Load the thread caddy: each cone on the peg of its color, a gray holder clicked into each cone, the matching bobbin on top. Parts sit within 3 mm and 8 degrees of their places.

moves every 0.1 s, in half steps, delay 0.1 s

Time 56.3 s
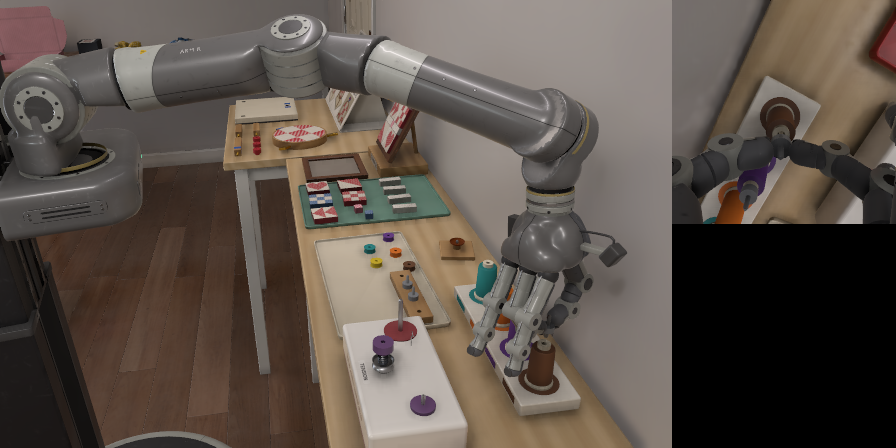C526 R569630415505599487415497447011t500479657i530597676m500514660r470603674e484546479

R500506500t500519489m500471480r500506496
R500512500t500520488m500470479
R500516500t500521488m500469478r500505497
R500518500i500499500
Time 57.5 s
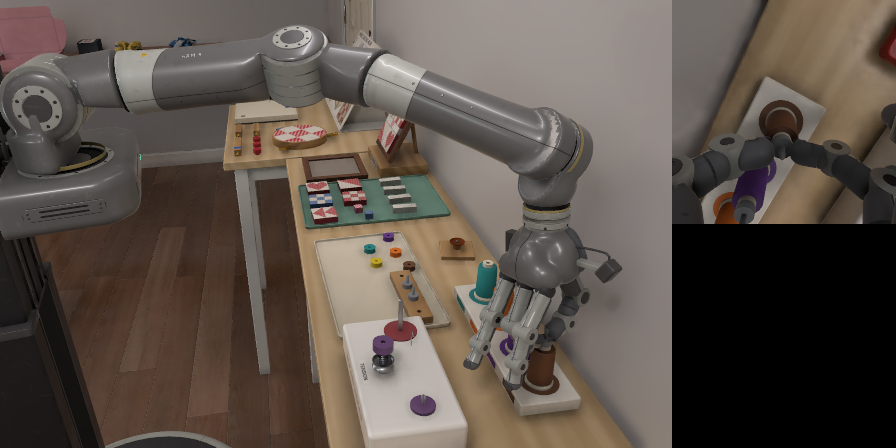C526 R569636415506599487415498447011t500480657i530594676m500515660r470608671e485550479

R500500500
R501494498
R498490499
hold
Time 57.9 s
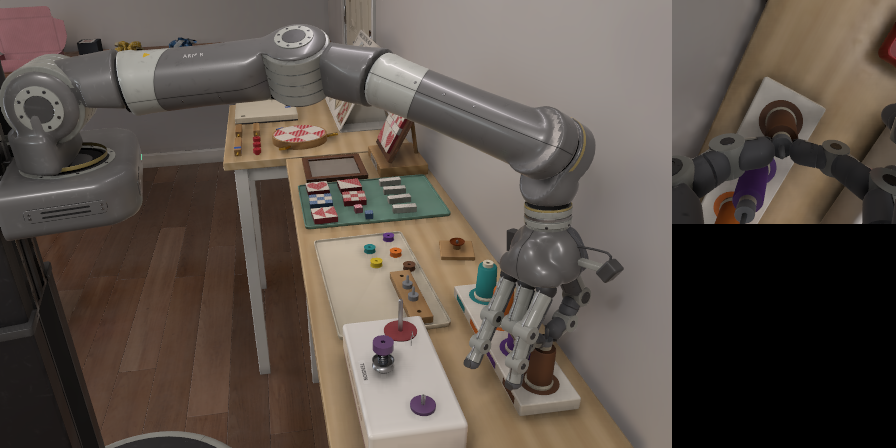C526 R569635415505599487415498447011t500480658i530594676m500514660r470608671e485550479

hold
hold
R500502500t500516491m500474484
R500502500t500506497m500490495
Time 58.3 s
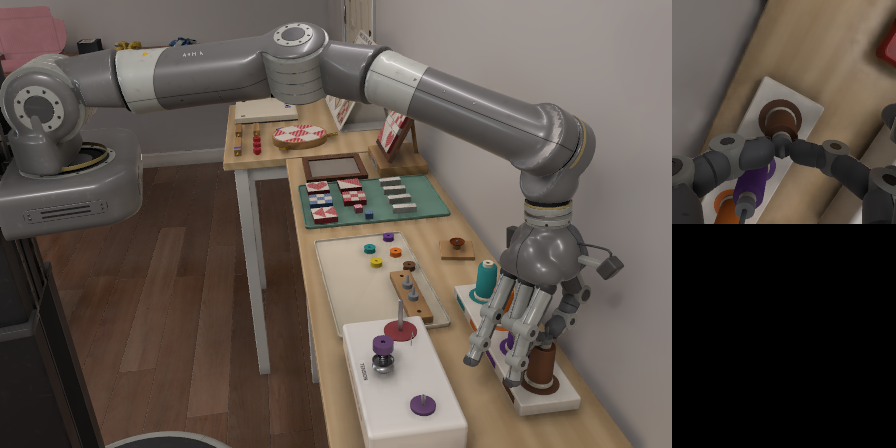C526 R569634415505599487415498447011t500480658i530594676m500514661r470608671e485549479

R500502500t500499500m500501500
R500502500t500498500m500502500
Rt500496500m500504500
R500498500t500495500m500505500
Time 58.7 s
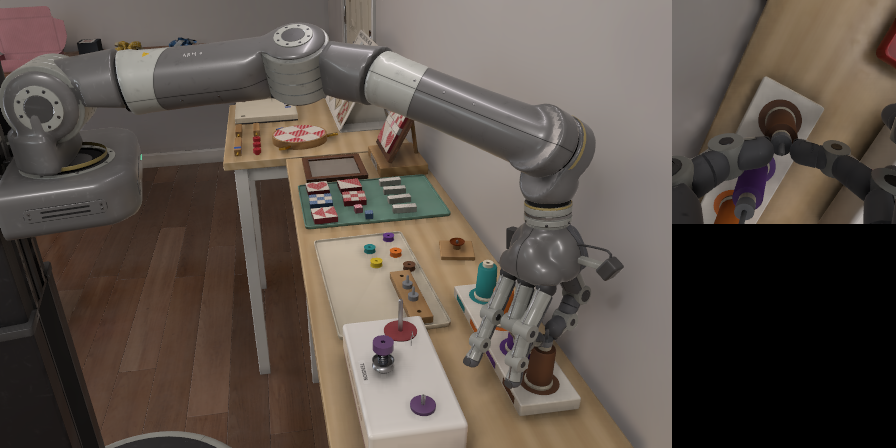C526 R569635415505599487415498447013t500479658i530594676m500515661r470608671e485549479

R500482500t500488500i500514493m500513500r500508494
R497462503t500493500i500517491m500510500r500507495
R486446521i500521488r500513490
R471440542i500515490
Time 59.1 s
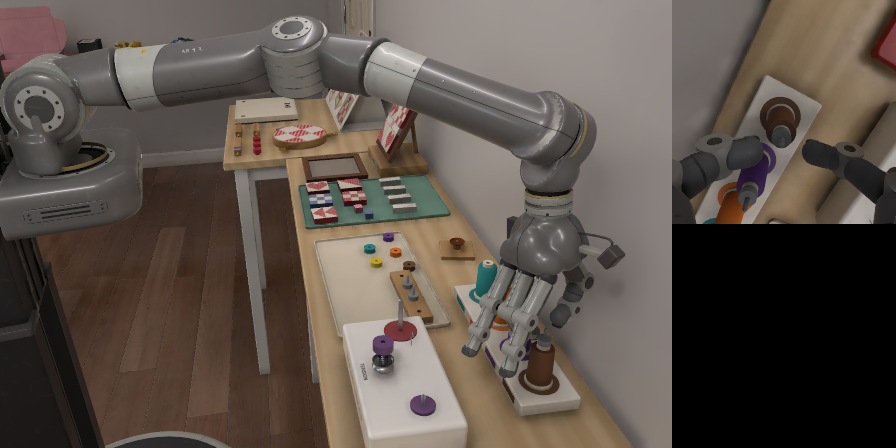C526 R568629416505599487415498447033t500470658i530607669m500526661r470612668e485547480

R459450565i500512491m500501499r500506495
R446468580i500508493r500505495e472454604
R442480587i500506495r500505496
R441484589
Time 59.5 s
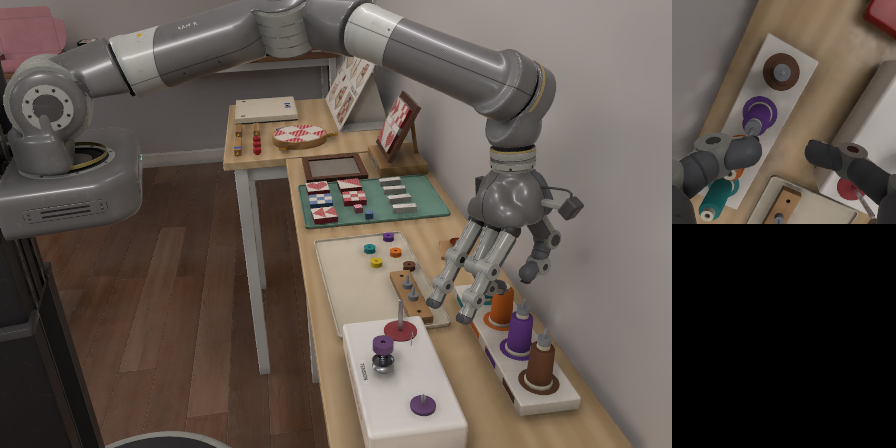C526 R558620430506599487415498447034t500470658i530622659m500528660r470621660e480535498

R439488589
R439492589
R439496591e447478585
R439502589e446486580
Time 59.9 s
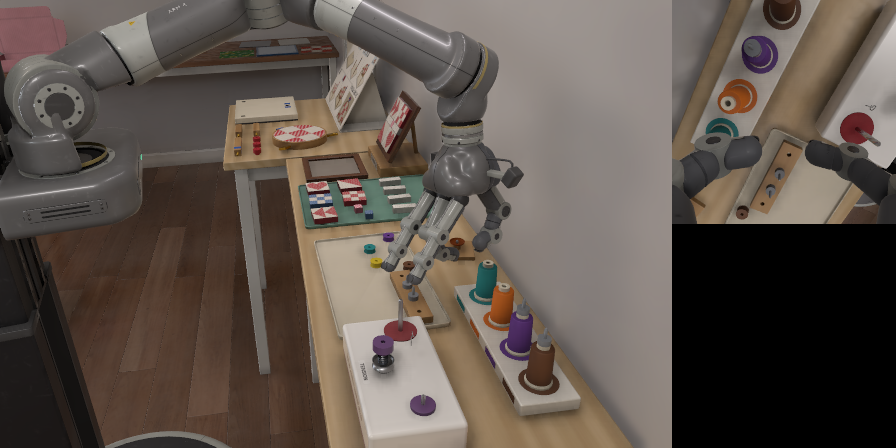C526 R545617450506599487415499447035t500470658i530625657m500528660r470625657e470526519

R442514587e446492574
R445528584e447502568
R457556565
R471580544
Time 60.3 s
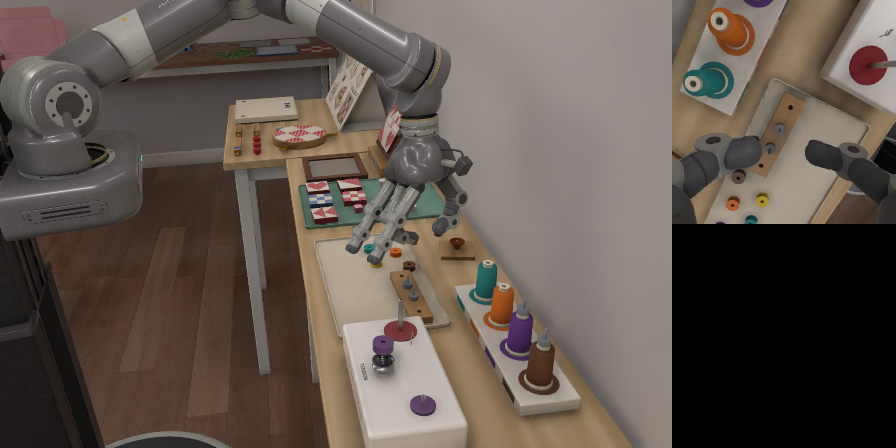C526 R533622469506599487415498447035t500470658i530625657m500528660r470625657e457524537

R486594521
R495596505
R498578499
R500552500
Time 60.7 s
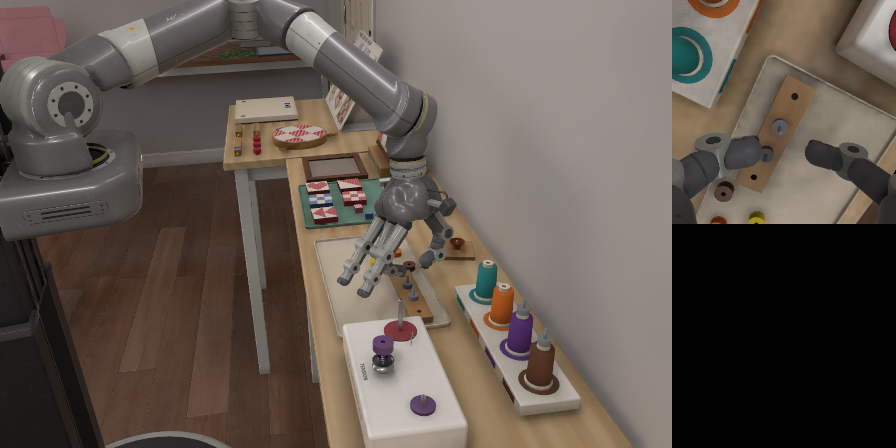C526 R530642473505599487415497447035t500470658i530625657m500528660r470625657e457534541

R500524500
hold
R500500500
hold
R500502500t500505500m500496500
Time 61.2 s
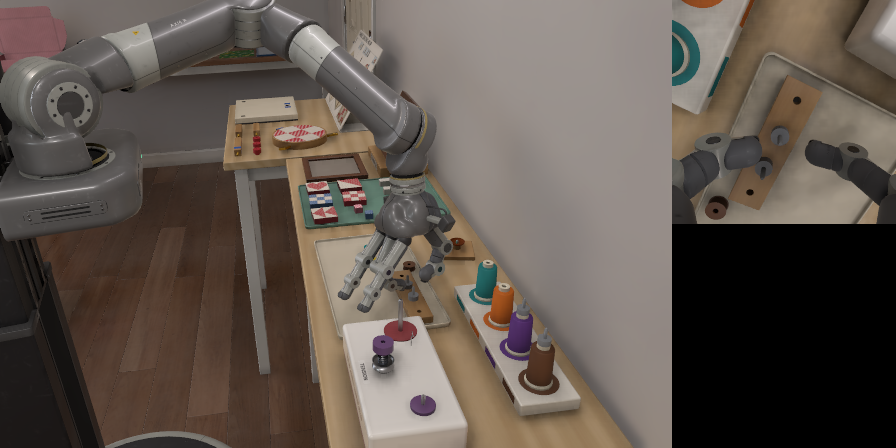C526 R530647473505599487415497447035t500470658i530625657m500528660r470625657e459538541

R500516500m500495500
R499532502500498500500t500505500
R499536502t500503500m500495500e506528502
R500528500t500503500m500495500
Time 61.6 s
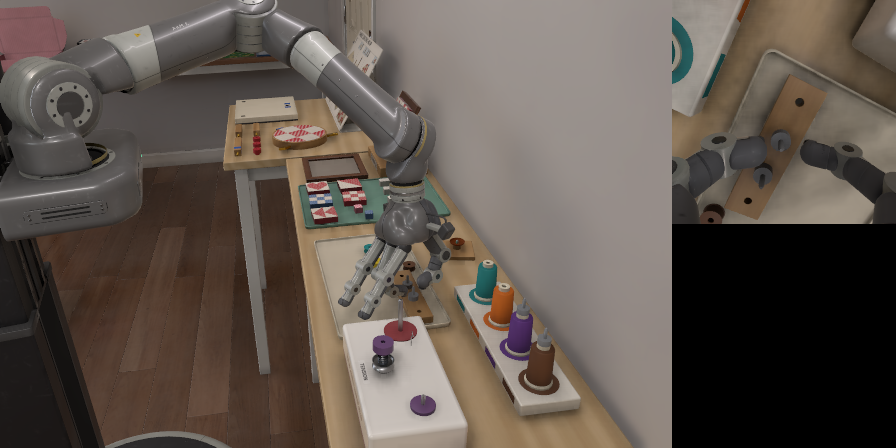C526 R530652473505599487416497446025t500474658i530625657m500523660r470625657e459540541

R500514500t500503500m500495500
Rt500503499m500495500
Rt500504500m500495500
Rt500504500m500495500
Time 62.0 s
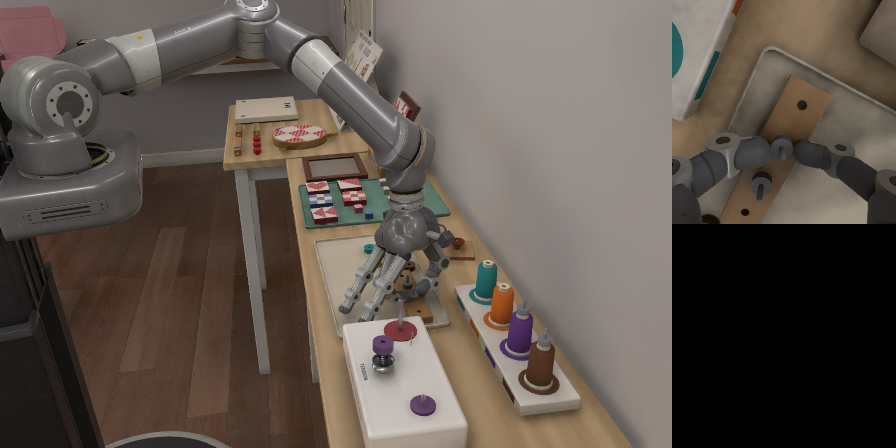C526 R530654473505599487416497446017t500477658i530625657m500517660r470625657e460543541

Rt500499500m500499500
Rt500503497i500497503m500493496r500497503
R501496498t500507495i500493506m500487492r500493506
R501486498t500511494i500493506m500483490r500493506
R500468500i500492506r500492506
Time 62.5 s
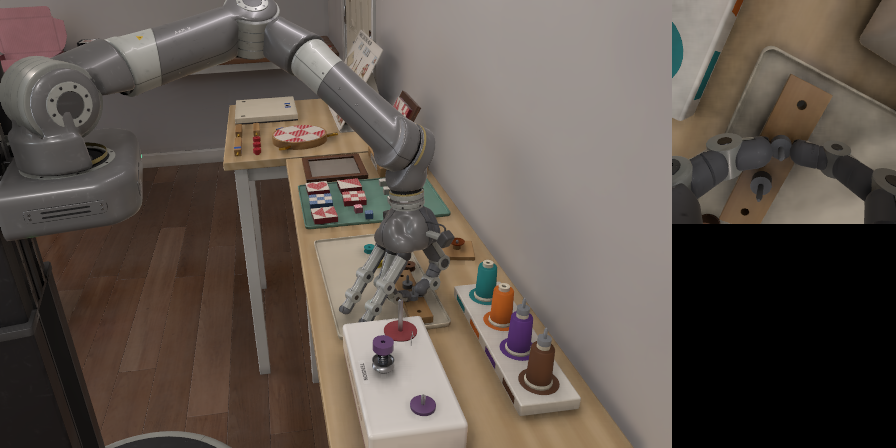C526 R530654473505599487416497446013t500478657i530622659m500515659r470622659e460543541

R500452500t500512495i500492506m500483491r500492506
R502428501i500492506r500492506
R504410499i500492505m500482491r500492505
R522410488499494502500i500492505m500482490r500492505
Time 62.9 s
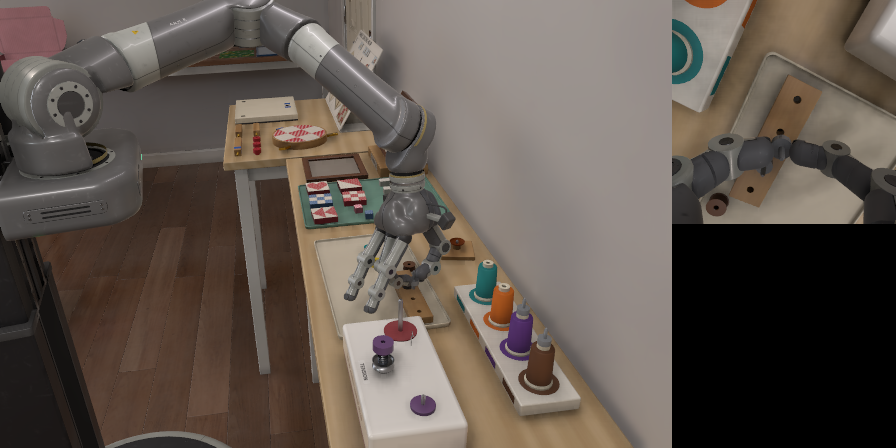C526 R530643473506599487416498446011t500480657i530613667m500515659r470613667e458536541

R543422473499486502500i500492505r500492505
R566446459500478500500i500492505r500492505e536480448
R581468450500474500500e550500435
R586486448500472500500e557512425
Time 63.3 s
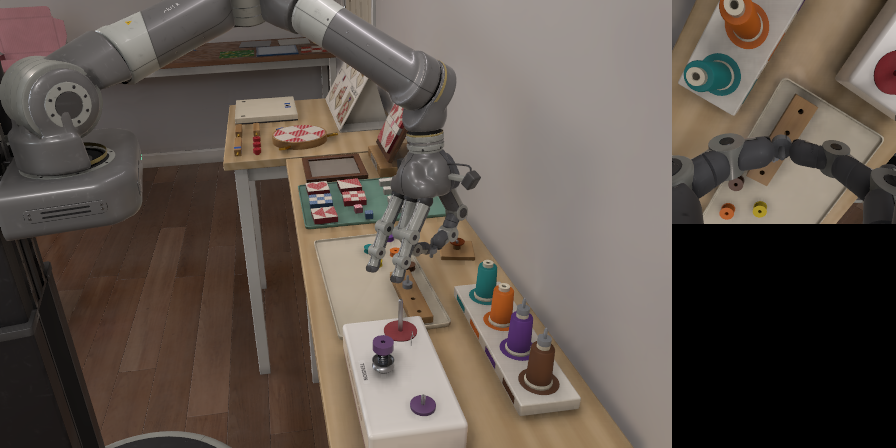C526 R539626468507599487421497438011t500480658i530603673m500515660r470603673e460527534

R588496448500472500500e556518420
R585502449501472498500e552522419
R578508454501474498500e545526421
R549522473501484498500e529528450
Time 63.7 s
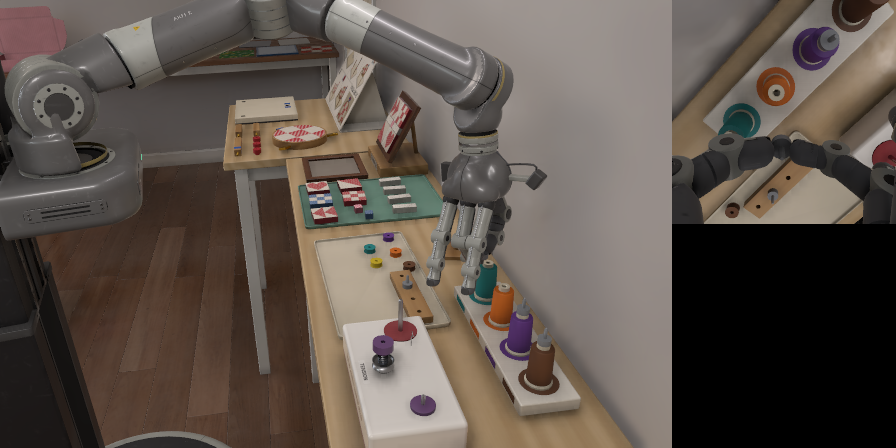C526 R558625456508599488437496423011t500480658i530600675m500515660r470600675e473531517

R519532491
R504524501501498496500
hold
hold
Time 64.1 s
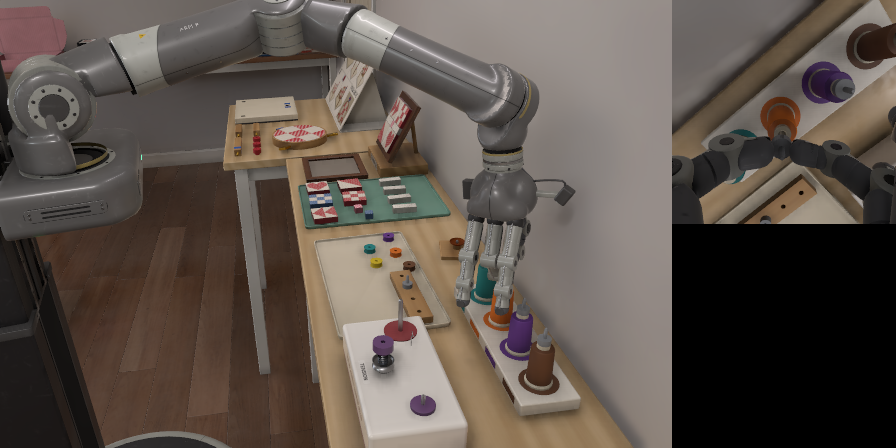C526 R565630452509599490443497418011t500480658i530600675m500515660r470600675e477536510

hold
R498504501t500513493m500478487r500501499
R498506499t500519489i500500499m500471480
R499512498t500519488m500470478r500500499
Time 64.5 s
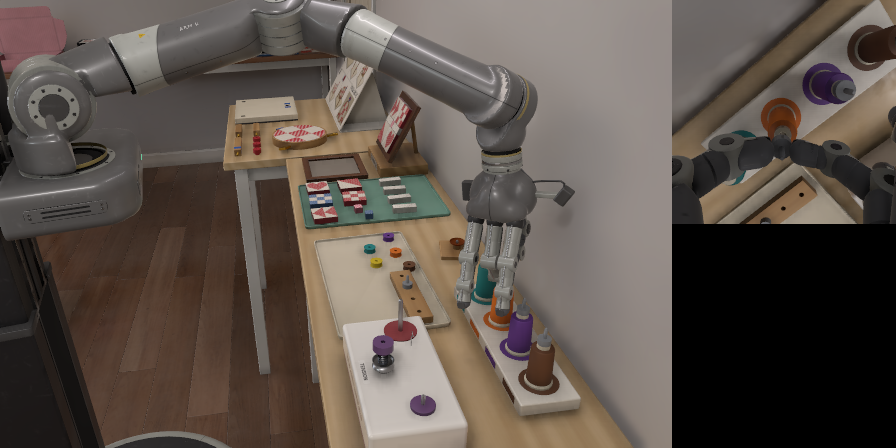C526 R565630452510599490443497418011t500480658i530600675m500514660r470600675e477536510

R499516498t500521487i500499500m500468477r500498501
R498520499i500496502r500496501
R500520500r500495502
R500520500
